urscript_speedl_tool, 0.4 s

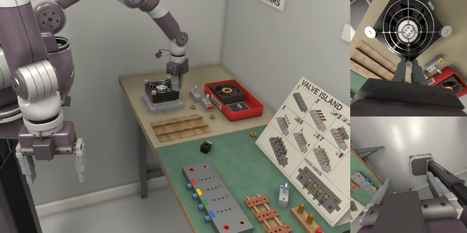R -236 500 532, 0 100 0, -100 0 -7, 94. L 24 698 1303, 0 100 0, 59 0 81, 19. Base. Camera 799, 1 55 84, 100 -2 0

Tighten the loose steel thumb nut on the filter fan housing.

speedl(in_tool([0.000, 0.000, 0.000, 0.00, 0.00, 0.00]), a=5) # right
rq_move(0) # right
speedl(in_tool([0.000, 0.000, 0.001, -0.01, 0.00, 2.22]), a=5) # left
rq_move(255) # left
set_base([0.000, 0.000, 0.000])
